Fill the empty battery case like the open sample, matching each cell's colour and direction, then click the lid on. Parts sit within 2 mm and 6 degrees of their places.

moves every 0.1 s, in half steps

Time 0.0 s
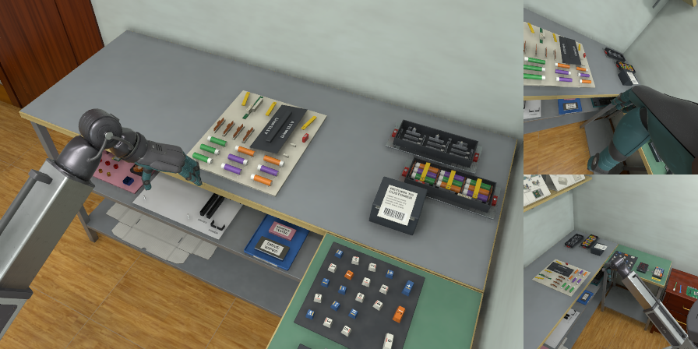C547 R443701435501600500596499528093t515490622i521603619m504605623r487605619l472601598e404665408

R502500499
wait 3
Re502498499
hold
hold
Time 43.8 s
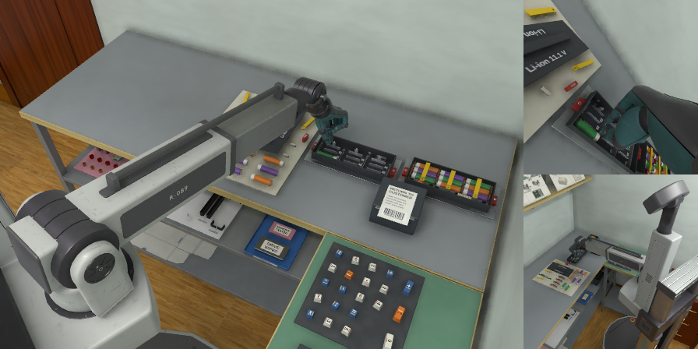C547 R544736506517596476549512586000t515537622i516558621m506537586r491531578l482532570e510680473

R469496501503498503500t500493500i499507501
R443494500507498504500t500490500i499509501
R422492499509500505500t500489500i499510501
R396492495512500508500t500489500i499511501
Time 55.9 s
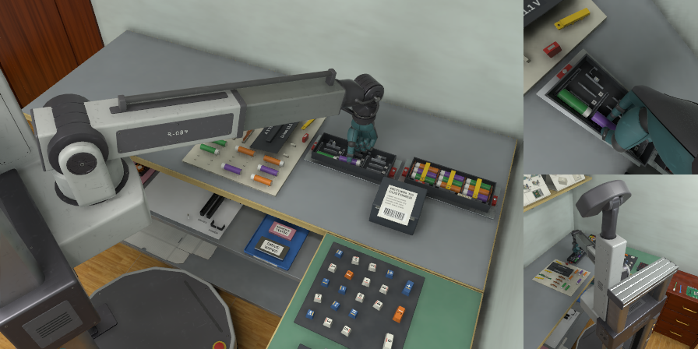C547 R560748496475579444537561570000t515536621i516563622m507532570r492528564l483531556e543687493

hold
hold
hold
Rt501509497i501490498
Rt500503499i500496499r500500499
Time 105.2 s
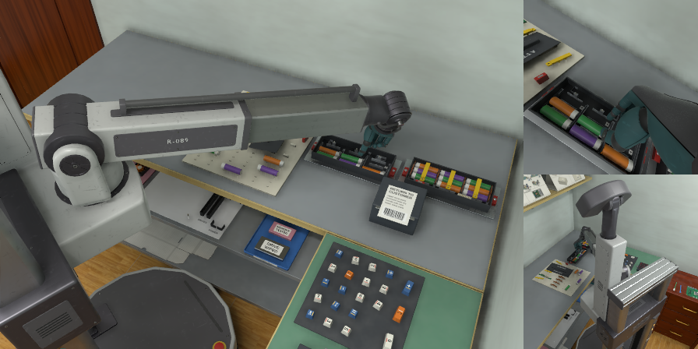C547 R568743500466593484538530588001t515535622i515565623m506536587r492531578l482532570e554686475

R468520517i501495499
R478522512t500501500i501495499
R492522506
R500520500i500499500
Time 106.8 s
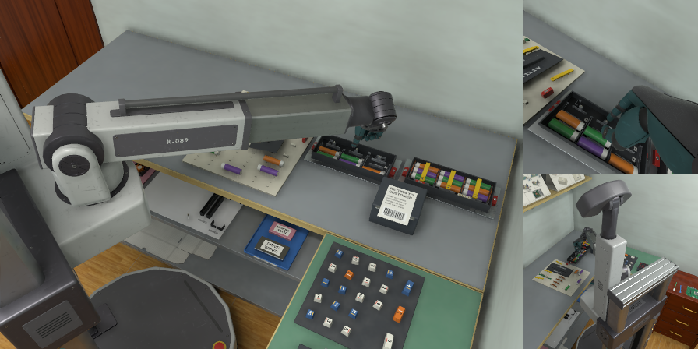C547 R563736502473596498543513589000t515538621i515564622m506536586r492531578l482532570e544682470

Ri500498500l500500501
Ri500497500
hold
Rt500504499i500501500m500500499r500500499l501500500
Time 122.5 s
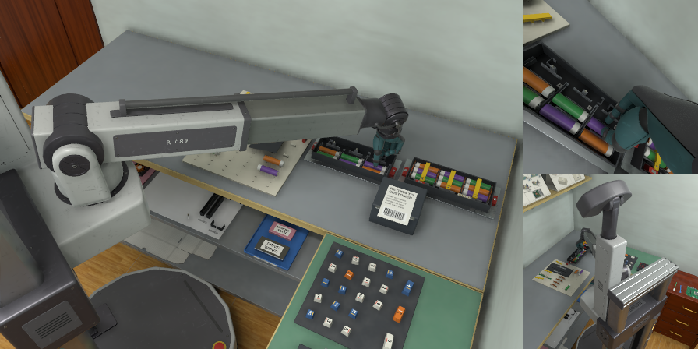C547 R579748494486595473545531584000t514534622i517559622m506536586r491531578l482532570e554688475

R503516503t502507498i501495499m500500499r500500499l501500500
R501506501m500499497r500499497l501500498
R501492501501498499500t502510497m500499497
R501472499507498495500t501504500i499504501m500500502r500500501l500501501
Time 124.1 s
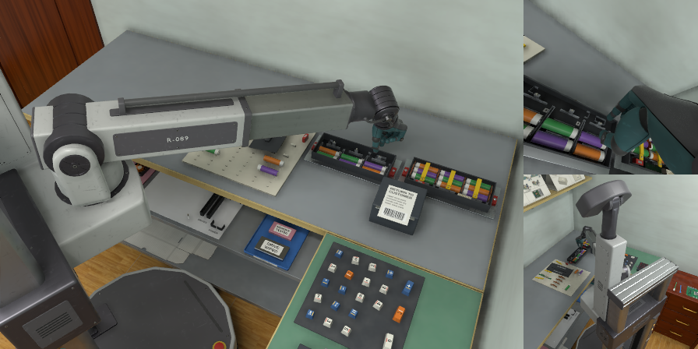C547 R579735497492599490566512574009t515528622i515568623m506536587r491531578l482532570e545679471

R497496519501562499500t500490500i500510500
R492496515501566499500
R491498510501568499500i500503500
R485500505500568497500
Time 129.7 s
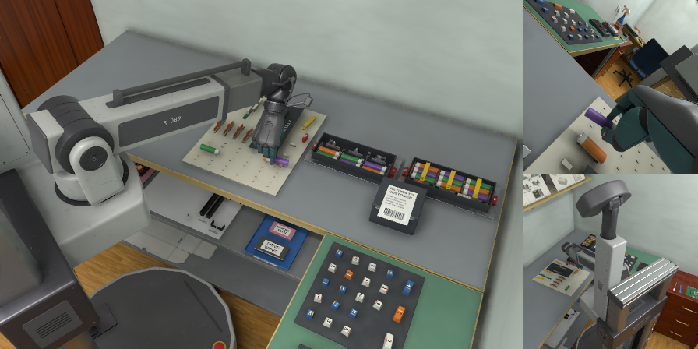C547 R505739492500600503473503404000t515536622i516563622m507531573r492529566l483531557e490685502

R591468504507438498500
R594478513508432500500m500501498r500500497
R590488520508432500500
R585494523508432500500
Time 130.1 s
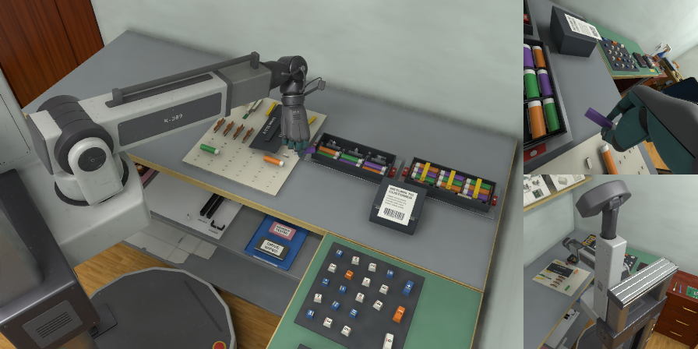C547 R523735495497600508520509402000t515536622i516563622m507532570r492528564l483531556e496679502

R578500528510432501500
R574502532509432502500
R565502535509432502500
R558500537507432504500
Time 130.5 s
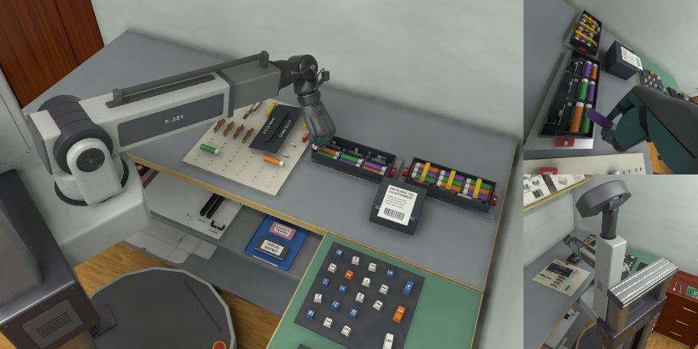C547 R538735502489599510564515424000t515536622i516563622m507532570r492528564l483531556e502678501

R553500537507432504500
R546500539506432505500
R539502538506432508500
R533502535505432507500
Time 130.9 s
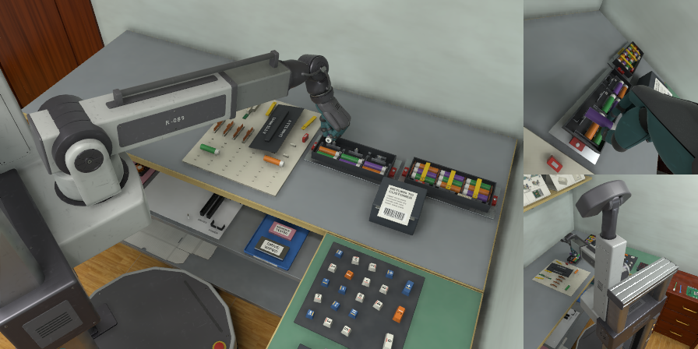C547 R545735508481598506588520458000t515536622i516563622m507532570r492528564l483531556e508677500

R528500531505432507500
R521500527503434508500
R515502522500434508500
R511502518500432508500
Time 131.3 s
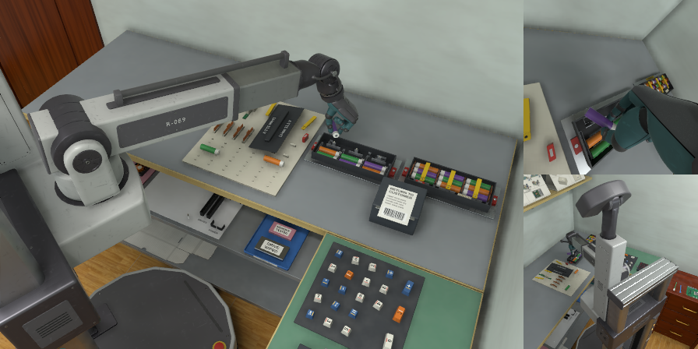C547 R550735514474596493596526509000t515536622i516563622m507532570r492528564l483531556e515676498

R509500514500432508500
R509502508499432507500
R507506501497432506500
R504514496496434507500
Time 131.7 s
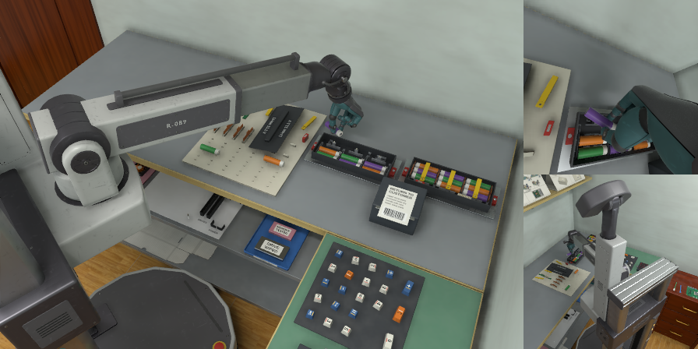C547 R551735515475595481582531548000t515536622i516563622m507532570r492528564l483531556e521676496

R505518491495436506500t502513495
R505522488496444504500
R505524488496452504500
R504520490497466503500
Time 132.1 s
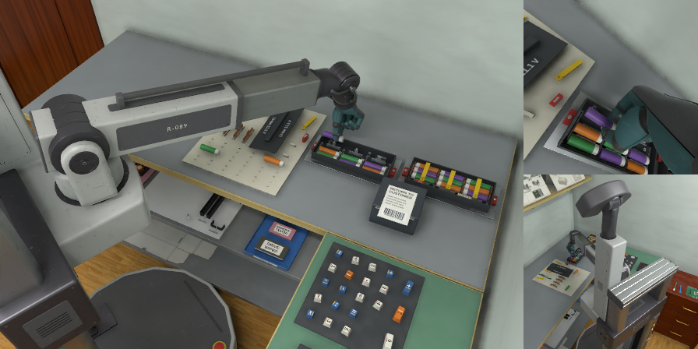C547 R552740512484593467552536577000t515536621i516563622m507532570r492528564l483531556e527680494

R504514493497478500500
R503506494497488500500
hold
hold
hold
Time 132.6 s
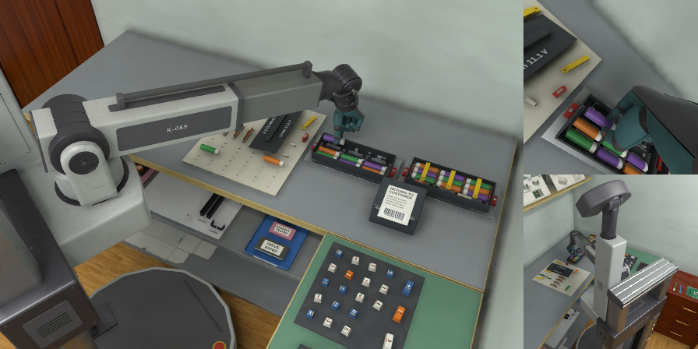C547 R552741511486593465546538580000t515536621i516563622m507532570r492528564l483531556e528681494

R500514500501502501500
R499528499
R500530497500502503500
R500524500
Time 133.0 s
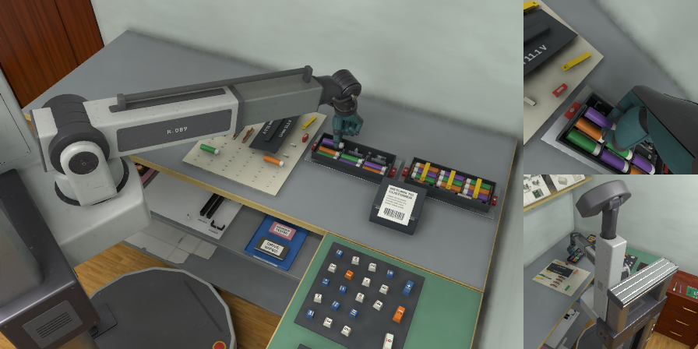C547 R552746511485592465547538580000t515536621i516563622m507532570r492528564l483531556e528685493

R499514501
R496506502
R496500502
R496500502501500501500
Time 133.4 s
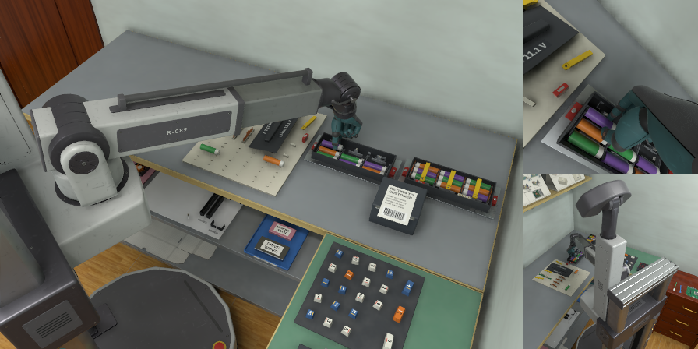C547 R552748511484592465547538580000t515536621i516563622m507532570r492528564l483531556e528687494

R500500500505500510500
R503502500508500515500
R503502500506500511500
hold
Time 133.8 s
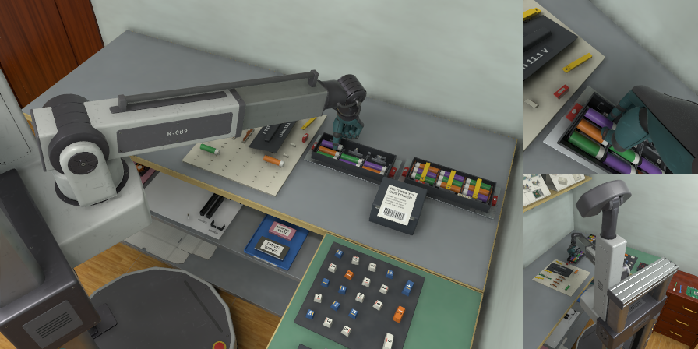C547 R552748512478592469544538581000t515536621i516564622m507532570r492528564l483531556e532687492

hold
Rt502509497i501491498
Rt501503499i501497499r500500499
Rt500499500i500501500r500499500
R500494500r499500500
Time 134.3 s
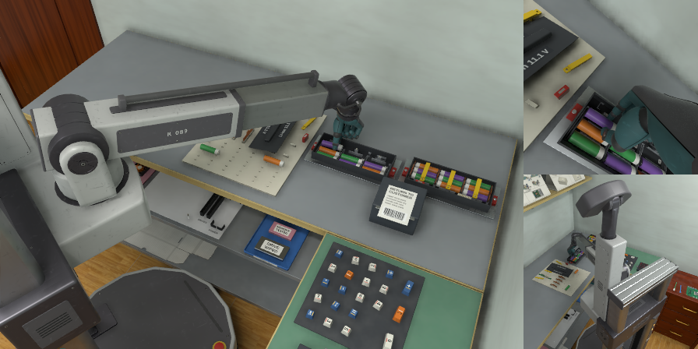C547 R551748511478592469544538581000t515535622i516565622m507532570r492528564l483531556e532687492

R500488500t500499500i500501500r500500499
R507476498507502495500r500500499
R515468495514506488500
R527470492520510481500t500498500i500501500m500500503r500500503l500500502
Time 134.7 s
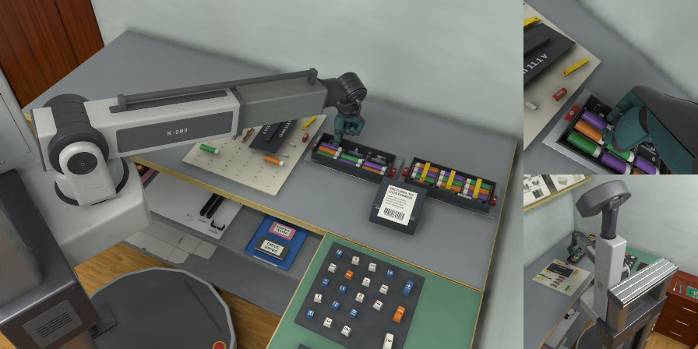C547 R552744511480594472546534582000t515534622i516565622m507532570r492528564l483531556e530684489

R531476490526514478500t500495500i499502500m500502506l500499506
R528484490523512481500m500501507r499502507l500500506
R519490491516508485500i499500500m500500508r499501506l500501509
R510494495i500499500m500501507
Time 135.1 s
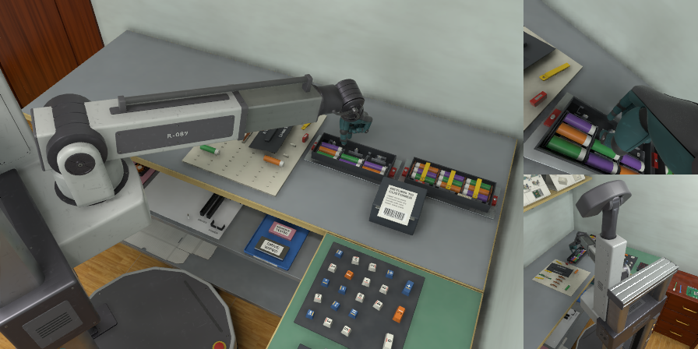C547 R559740510493599490556513582006t515529622i515567622m507533578r492529572l482531563e527683481

R504498498m500501506r500501503
Rr500501503
Rm499501503l500501502
R499502501t501501501i500504501m499502503r500501503l500501504
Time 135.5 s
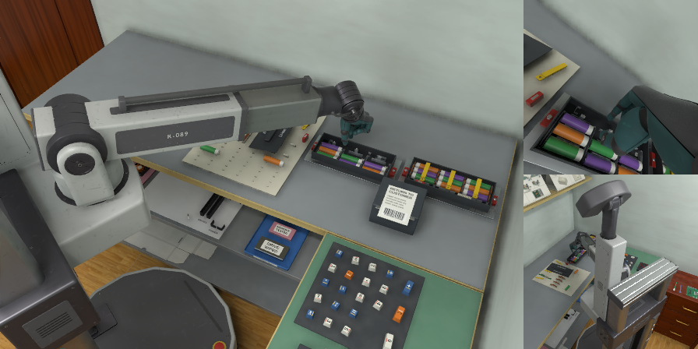C547 R559739510494599491557511582006t515529622i515566622m507534584r491530576l482532567e527683480

R492508506t500504500i500500501
R484514512501500499500t500505500i500496500r500501501
R475522518500500497500t500505500i501491499
R470528521t500504500i500495499
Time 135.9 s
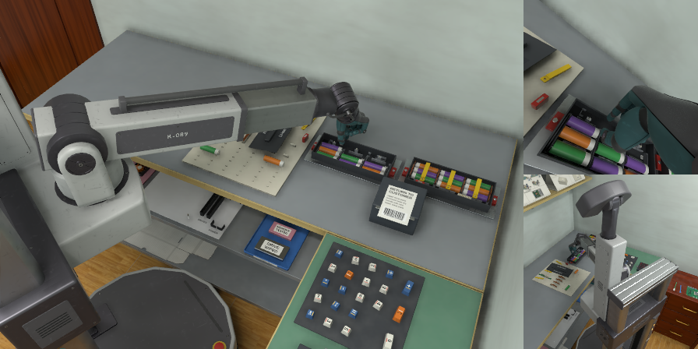C547 R557741511494599491557510582002t515533622i515565623m506536586r491531579l482532570e523685482

R479528514t500504500i501495499
R492524506t501504498i501495499r500500499
R500522503t502516493i503483494m500499497r500499496l501500498
R501520501t500500501i500501500m500500501r500500499l500500501
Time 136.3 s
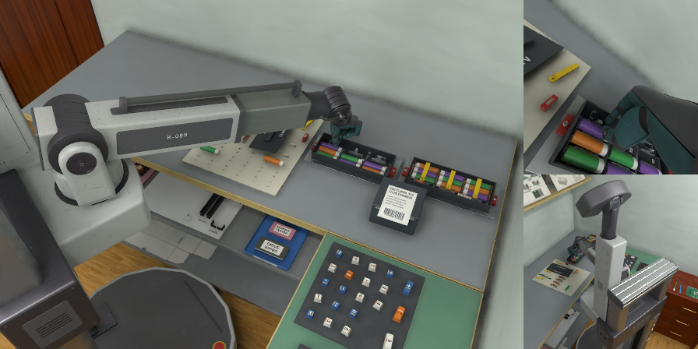C547 R553747514495599491557511582000t515541620i517554620m506536586r491531578l482532570e521689484

R501518501t500504499i500497499m501500500r500500499l500500501
R501508499t500497502i500500501m501498496r500499496l501499497
R500494497t500504498i501491497
R500480497t503521489i505473488m500498496r500499496l501499496
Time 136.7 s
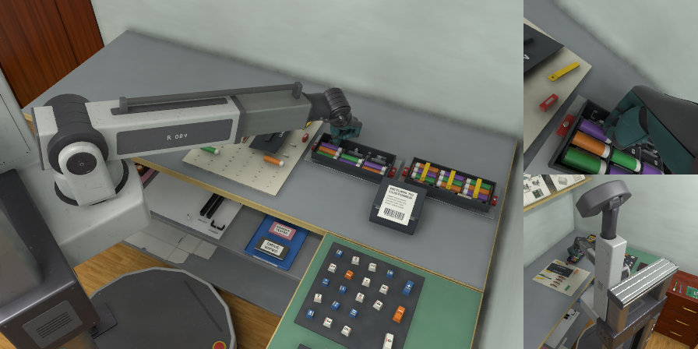C547 R553748514495599491557511582000t516543619i517556621m507536584r492531576l482531568e521690484

R500460497t499495503i500503501m500501502r500501503l500501502
R500446497r500501503
R501450499t499496502
R500464500i499503501m500500502r500500501l500501502
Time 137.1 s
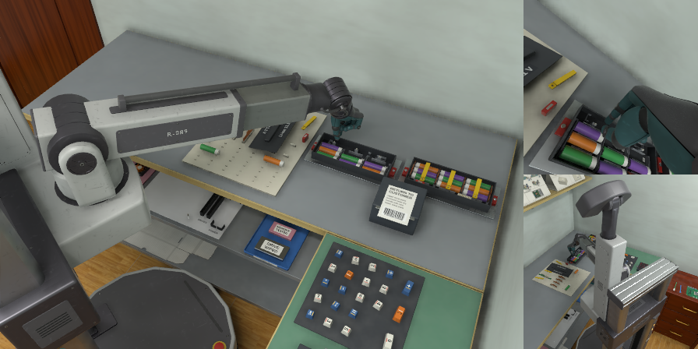C547 R553738514495599491557511582000t515538622i517557621m507537586r492531577l482532568e520682483

R501480501l500501502
hold
hold
Rl500500501
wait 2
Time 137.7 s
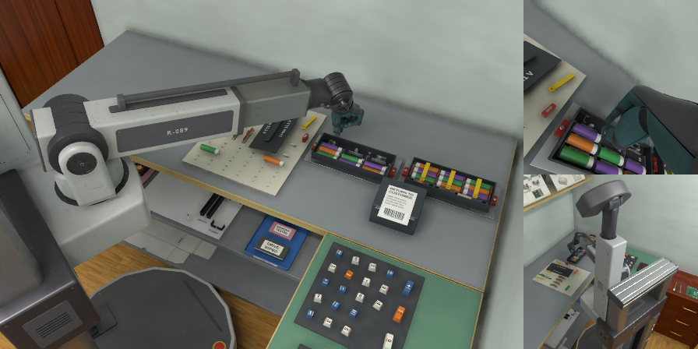C547 R553736514495599491557511582000t515537622i516558621m507536587r492531578l482533570e520680484

B499497500
B497489500
B493477500
B490466500
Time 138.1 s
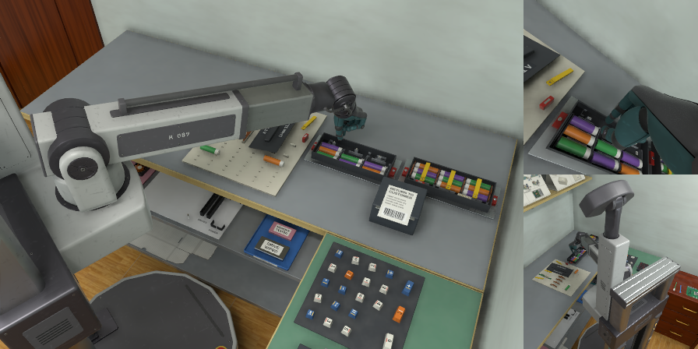C547 R554736510495599490557511582000t515537622i516558621m507536587r492531578l482533570e522680479

B487456500
B486450500
B485447500
R500500500 B484447500
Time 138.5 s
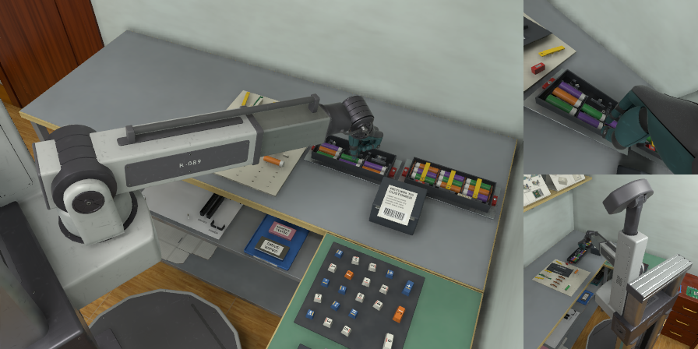C547 R563736487495599491557511582000t515537622i516558621m507536587r492531578l482533570e530680460

B485449500
B487455499
B490464499
B492475500
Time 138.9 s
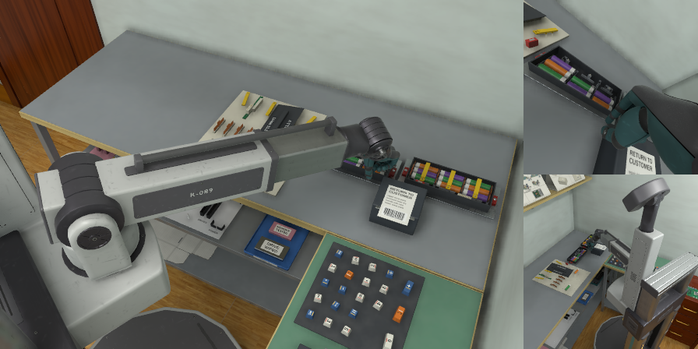C547 R569736471495599491557510581000t515537622i516558621m507536587r492531578l482533570e537680441

B496488501
hold
hold
hold
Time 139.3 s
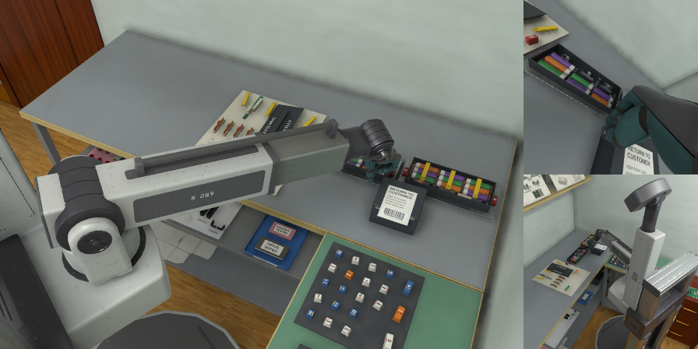C547 R570736469495599491557511582000t515537622i516558621m507536587r492531578l482533570e538680438

hold
R490498508
R474498520501498499500t500496500i500504501
R452496532501496499500t500493500i499507501
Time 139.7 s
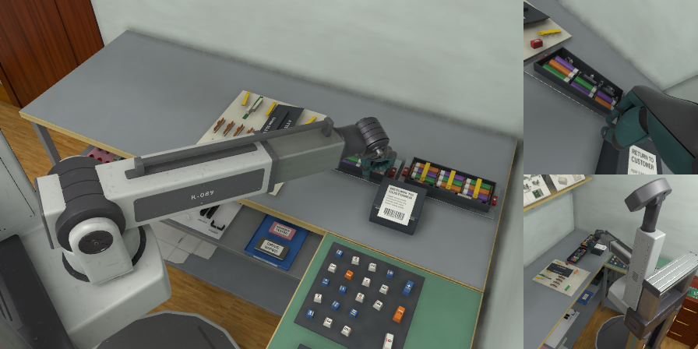C547 R566736471496600491556510582000t515535622i516560622m507536587r492531578l482533570e535680439

R434494543504496498500t500490500i499510501
R410494554504494498500t500489500i499510501
R395498559504494498500t500489500i499511501
R382500558507494498500t500491500
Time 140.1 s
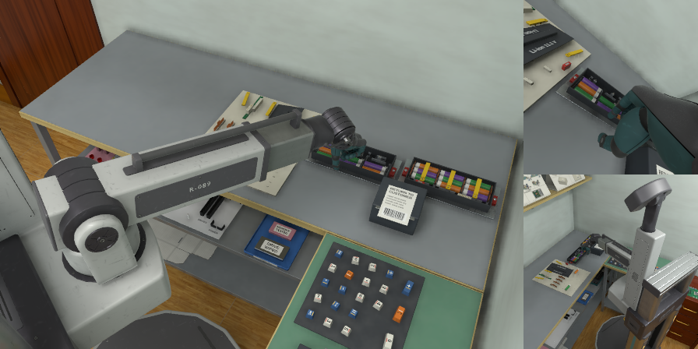C547 R547735483498600494553507584017t515523622i515573623m507536587r492531578l482533570e519679446

R381500554507492498500t500495500
R379502547507492498500
R381508538507492498500
R392518529506492500500
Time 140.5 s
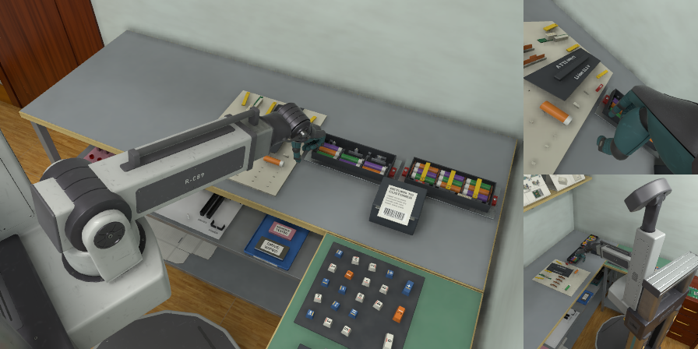C547 R521736492500600498548501588021t515519622i515575623m507536587r492531578l482533570e495680450

R413524521506494500500
R440522513
R462516506501498501500
R483510504501498501500
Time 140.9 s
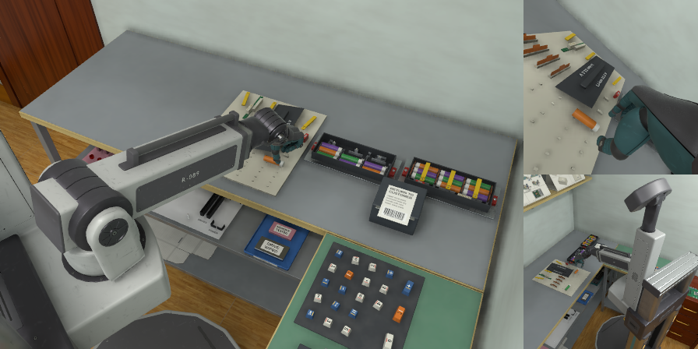C547 R510739495501600500546499589021t515519622i515576623m507536587r492531578l482533570e483684451

hold
hold
hold
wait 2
R504500498
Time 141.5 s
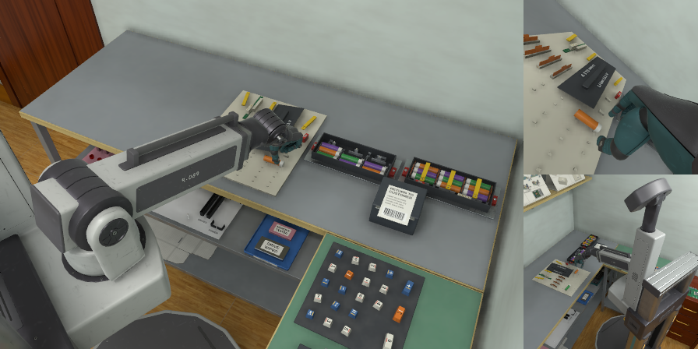C547 R509740495500600501546499589021t515519622i515576623m507536587r492531578l482533570e483684451

hold
hold
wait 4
R497512506t500505500i501490500
R493526510t500507500i501488499
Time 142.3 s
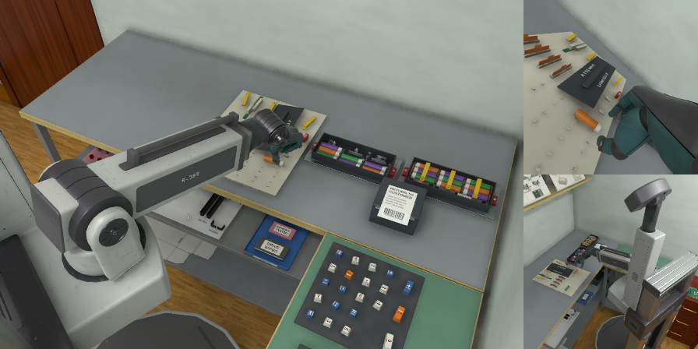C547 R509741495500600501546499589019t515520622i515573623m507536587r492531578l482533570e483685451

R492536515i501490499
R492538515t500505500
R495534509499502499500t500505500i500499500
R499528504t500505500
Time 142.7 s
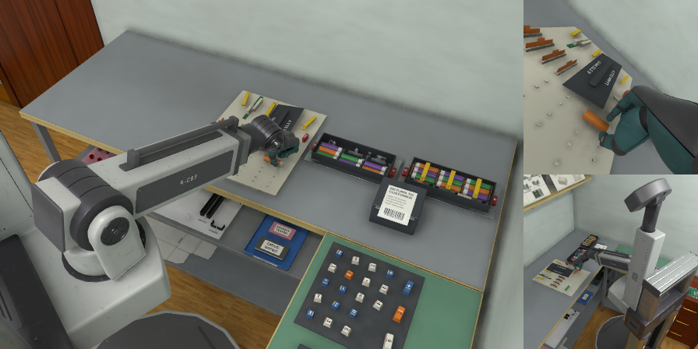C547 R507748498501600500546499589007t515528622i516564622m507536587r492531578l482533570e481691454

R501516501500500500500t500505500
Rt500506500i500497500
R501500499t500506499i501495499
Rt500501499i500499500
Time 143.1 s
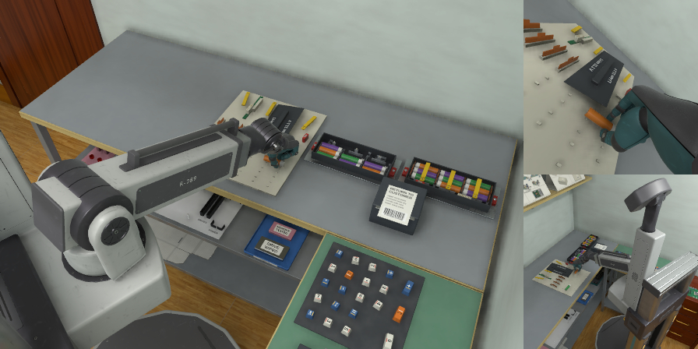C547 R507750498501600500546499589002t515533623i516563622m507536587r492531578l482533570e481693454

Rt501506498i501495499m500499499r500500499l501500500
Rt501511496i501489498m500498496r500499496l501499497
Rt501514495i502486496m500498496l502499496
Rm500498496r500499496
